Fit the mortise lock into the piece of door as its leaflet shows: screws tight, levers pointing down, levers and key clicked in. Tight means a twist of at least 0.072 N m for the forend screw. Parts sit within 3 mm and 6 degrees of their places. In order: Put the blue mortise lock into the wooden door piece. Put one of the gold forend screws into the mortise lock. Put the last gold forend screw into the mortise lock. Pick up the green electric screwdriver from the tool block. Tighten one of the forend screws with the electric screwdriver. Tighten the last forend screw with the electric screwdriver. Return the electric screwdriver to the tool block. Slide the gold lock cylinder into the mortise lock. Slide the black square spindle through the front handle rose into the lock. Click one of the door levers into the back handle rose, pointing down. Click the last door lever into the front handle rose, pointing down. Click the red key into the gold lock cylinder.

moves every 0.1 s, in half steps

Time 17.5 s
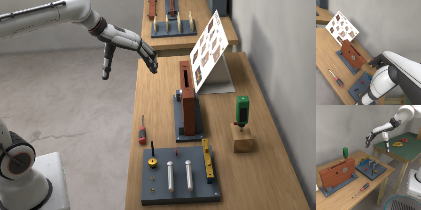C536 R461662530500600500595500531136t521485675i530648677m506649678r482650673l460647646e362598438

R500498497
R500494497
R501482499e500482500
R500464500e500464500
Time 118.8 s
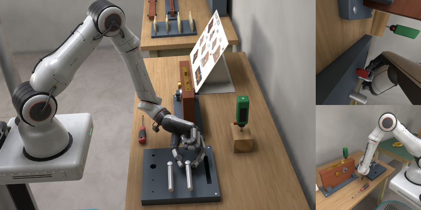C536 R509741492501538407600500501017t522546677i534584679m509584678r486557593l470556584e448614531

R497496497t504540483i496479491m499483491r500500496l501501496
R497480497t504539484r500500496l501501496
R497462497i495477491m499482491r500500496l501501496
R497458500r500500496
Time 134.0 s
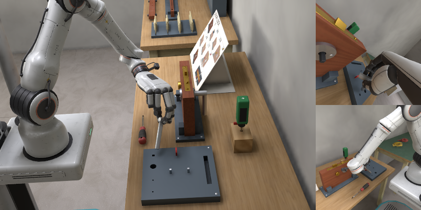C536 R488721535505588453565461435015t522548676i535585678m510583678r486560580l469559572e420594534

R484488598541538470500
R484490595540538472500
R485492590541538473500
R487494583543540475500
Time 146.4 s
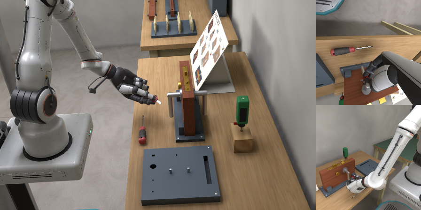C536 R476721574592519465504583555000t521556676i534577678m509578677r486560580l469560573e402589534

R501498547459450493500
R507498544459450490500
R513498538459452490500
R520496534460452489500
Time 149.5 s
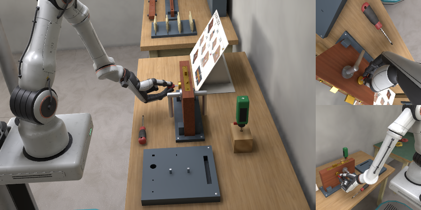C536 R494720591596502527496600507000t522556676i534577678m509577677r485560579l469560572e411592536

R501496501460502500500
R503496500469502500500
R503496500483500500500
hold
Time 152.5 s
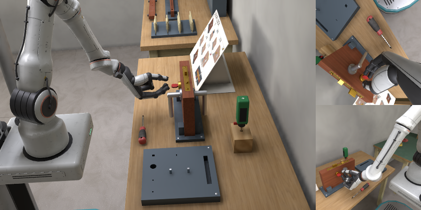C536 R489711585596505526495600497017t521547677i534586678m509586678r486557591l470556584e406587529

R480444466r500500503
R486460477
R492474486
R496484490
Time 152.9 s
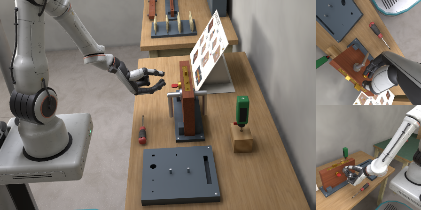C536 R486703581596506526495600497017t521547677i534586678m509586678r486557594l469555585e400581518

hold
R500496497
hold
hold
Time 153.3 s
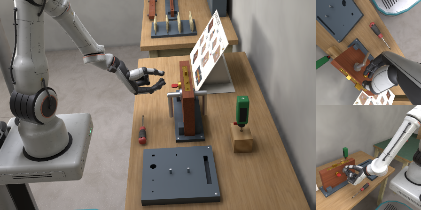C536 R486702581596505526495600497017t521547677i534586678m509586678r486557594l469555585e400581517

hold
hold
hold
hold
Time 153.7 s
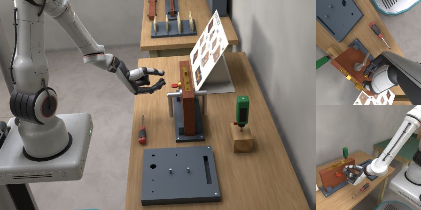C536 R486702581596505526495600497017t521547677i534586678m509586678r486557594l469555585e400581517

done
